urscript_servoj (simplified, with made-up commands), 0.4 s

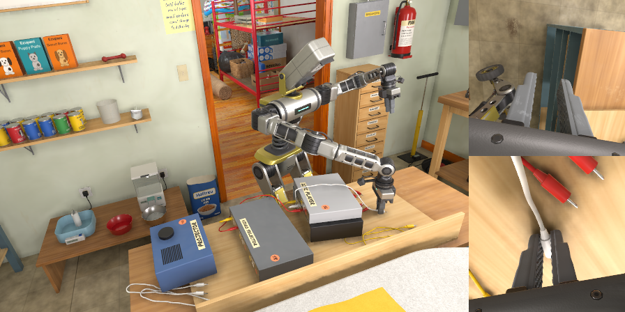R joints 84 0 -110 35 -77 73 166, 587 -67 27, 0 0 -100, -74 68 0, 11. L joints 86 88 -59 118 -84 107 -87, 342 402 274, 16 5 -99, 88 -46 12, 24. Torso joints 397. Base. Camera 1094 -1131 897, -72 51 -47, 61 78 -10
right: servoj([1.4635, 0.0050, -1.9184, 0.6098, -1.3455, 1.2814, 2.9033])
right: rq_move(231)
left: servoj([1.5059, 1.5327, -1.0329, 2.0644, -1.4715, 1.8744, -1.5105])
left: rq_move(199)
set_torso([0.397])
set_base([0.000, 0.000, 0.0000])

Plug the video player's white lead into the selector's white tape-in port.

right: servoj([1.5567, 0.0860, -1.9022, 0.7384, -1.3323, 1.3364, 2.9284])
right: rq_move(255)
left: servoj([1.5062, 1.5321, -1.0324, 2.0650, -1.4714, 1.8754, -1.5092])
set_base([0.000, 0.000, -0.0002])
